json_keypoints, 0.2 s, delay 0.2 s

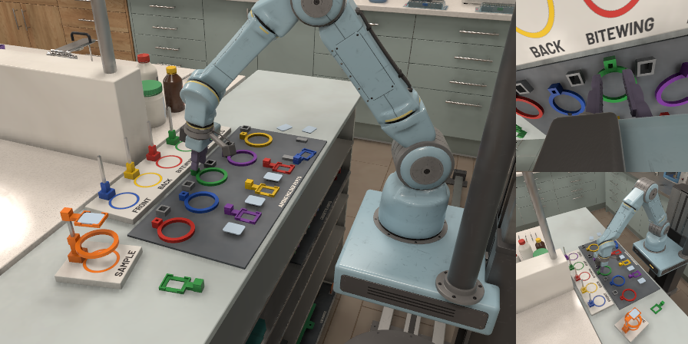R 565 103 945, 18 1 -98, 1 -100 -1, 27. Camera 20 972 1529, 34 -79 -51, -92 -39 -2
{"arm": {"points": [543.1, 101.6, 1063.1, 564.8, 126.1, 945.3, 565.1, 79.1, 945.0]}}

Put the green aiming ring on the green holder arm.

{"arm": {"points": [553.6, 97.9, 1046.3, 575.2, 122.4, 928.4, 575.5, 75.4, 928.1]}}
